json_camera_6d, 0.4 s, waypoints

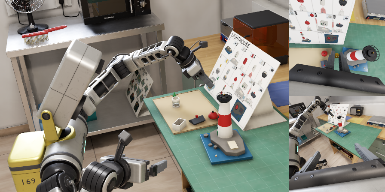R -6 169 1093, 44 -4 90, 90 6 -43, 110. L 251 -49 1628, 68 64 36, 4 45 -89, 14. Base. Camera 927, -10 -88 -46
{"right": {"position": [-0.006, 0.169, 1.093], "rotation": [0.038, -0.997, -0.063, 0.899, 0.061, -0.433], "gripper": 0.110}, "left": {"position": [0.251, -0.049, 1.628], "rotation": [0.734, -0.619, -0.281, 0.043, 0.455, -0.890], "gripper": 0.014}, "base": [0.000, 0.000, 0.000]}

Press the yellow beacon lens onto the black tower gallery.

{"right": {"position": [-0.006, 0.169, 1.093], "rotation": [0.037, -0.997, -0.064, 0.899, 0.061, -0.433], "gripper": 0.110}, "left": {"position": [0.258, -0.042, 1.544], "rotation": [0.735, -0.597, -0.320, -0.011, 0.461, -0.887], "gripper": 0.000}, "base": [0.000, 0.000, 0.000]}
